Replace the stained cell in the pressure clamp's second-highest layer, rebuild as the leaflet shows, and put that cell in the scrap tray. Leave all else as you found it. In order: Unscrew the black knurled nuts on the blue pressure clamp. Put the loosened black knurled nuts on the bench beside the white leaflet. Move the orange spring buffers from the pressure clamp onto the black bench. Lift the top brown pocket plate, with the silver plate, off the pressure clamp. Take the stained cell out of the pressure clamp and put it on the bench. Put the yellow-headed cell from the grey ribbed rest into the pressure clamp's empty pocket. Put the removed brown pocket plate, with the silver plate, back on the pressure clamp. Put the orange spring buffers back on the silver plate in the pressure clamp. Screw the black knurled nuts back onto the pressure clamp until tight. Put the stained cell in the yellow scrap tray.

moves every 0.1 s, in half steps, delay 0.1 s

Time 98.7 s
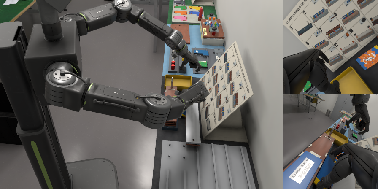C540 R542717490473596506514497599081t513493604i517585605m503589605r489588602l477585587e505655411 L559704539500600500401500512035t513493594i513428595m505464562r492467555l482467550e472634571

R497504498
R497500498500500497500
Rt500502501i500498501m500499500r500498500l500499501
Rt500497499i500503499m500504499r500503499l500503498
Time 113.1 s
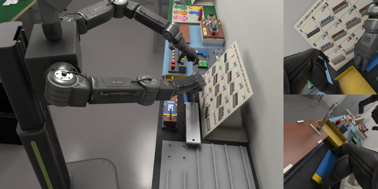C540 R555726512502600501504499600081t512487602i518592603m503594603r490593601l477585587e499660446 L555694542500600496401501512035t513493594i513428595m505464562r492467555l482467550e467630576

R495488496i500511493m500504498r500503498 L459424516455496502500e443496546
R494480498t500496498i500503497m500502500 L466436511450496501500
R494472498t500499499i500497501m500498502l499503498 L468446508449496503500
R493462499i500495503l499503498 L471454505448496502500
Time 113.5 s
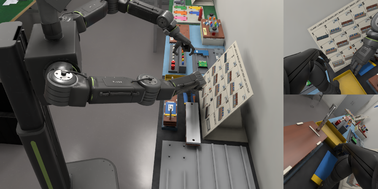C540 R555725512502600501504499600081t512482600i518600598m503598601r490597598l477592583e499660445 L549682544500596473400502509035t513493594i513428595m505464562r492467555l482467550e457628584

R490452500 L473460504448494502500
R489446501500502500500e519464469 L475462503448494502500
R489448501500508500500 L475464503449494503500
R490456500500518500500 L475464503450496501500
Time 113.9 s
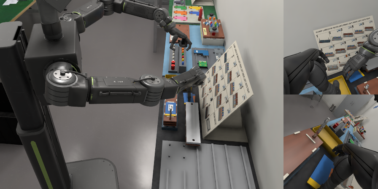C540 R554718513502600501504499600081t512482599i518596600m503596602r490597599l476594581e502656440 L545675544500585448400504505035t513493594i513428595m505464562r492467555l482467550e451632589

R492470501500530503500 L475466503449496500500
R494482498500538503500 L476468501449496500500
R497490498500544503500 L476468501449494500500
R497492498502548501500 L476468501449494500500
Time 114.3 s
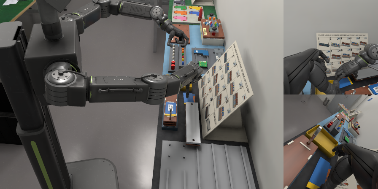C540 R553713513502600500520500598081t512482599i518596600m503596602r490597599l476594581e505650434 L541670544501568427400504502035t513493594i513428595m505464562r492467555l482467550e445637592

R497494498502548501500 L474468500449494503500
R498492496502550501500 L474468500449496503500
R498492496502550501500 L474468500449496503500
R500492497502550501500e500460513 L474468500449496500500e473542504
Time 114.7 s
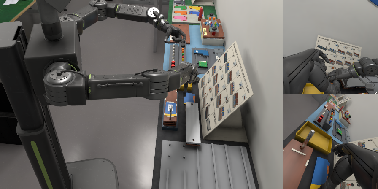C540 R553713513501600500544500590081t512482599i518596600m503596602r490597599l476594581e506644432 L538664544503546411400503498035t513493594i513428595m505464562r492467555l482467550e440642594

R498494499502550501500e499472514 L476468498449494500500e473550502
R498494499502550501500e498486512 L476470498449494500500e472552500
R498496499502550501500e498500512 L476470498452496500500e476548498
R498496499500550500500 L477474497456496501500e480546497
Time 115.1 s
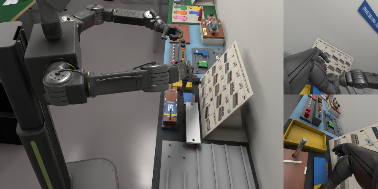C540 R553712513500600500567500575081t512482599i518596600m503596602r490597599l476594581e506638434 L535659544506520402400502494035t513493594i513428595m505464562r492467555l482467550e435649595

R500498497500550500500 L483478496466498501500e484542495
R500500497500550500500 L487486497474498500500e489534494
R501502496500550500500e493508525 Le497524495
R501502498500550500500
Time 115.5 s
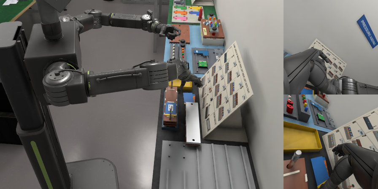C540 R554712513500600500584500554081t512482599i518596600m503596602r490597599l476594581e506637436 L532655544507502400400500493035t513493594i513428595m505464562r492467555l482467550e432655594

R501502498501550498500 L497496498497500500500
R501502498500550497500e491522534 L498496496
R498502499501550498500e490530528
R500504497500550500500e488536528
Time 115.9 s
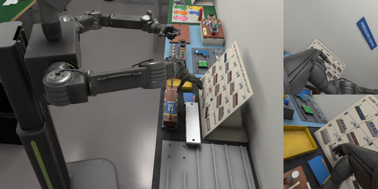C540 R554713513500600500595500530081t512482599i518596600m503596602r490597599l476594581e505639440 L532655544508500400400500492035t513493594i513428595m505464562r492467555l482467550e431656594

R500504497500548500500e486540530
R500504497500542500500e486540530
R500502497498534499500
R498500496498524499500
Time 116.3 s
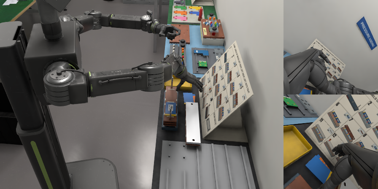C540 R554713513500600500600500505081t512482599i518596600m503596602r490597599l476594581e503644444 L532655543508500400400500492035t513493594i513428595m505464562r492467555l482467550e431656594

R498500496e493518512
R497498498500506500500
hold
hold
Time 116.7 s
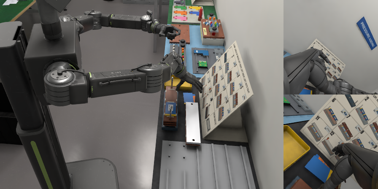C540 R555714513500600500600500497081t512482599i518596600m503596602r490597599l476594581e502647446 L532655543508500400400500492035t513493594i513428595m505464562r492467555l482467550e431656594

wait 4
L497498495
L498498493
hold
L498498496
